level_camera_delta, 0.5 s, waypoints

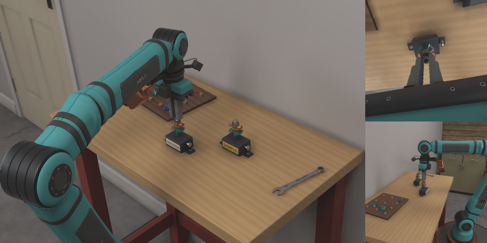R -87 844 1355, 0 100 0, 71 0 -70, 12. Camera 957, -4 54 84, 100 8 0

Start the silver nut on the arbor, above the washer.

R501500501500546500488
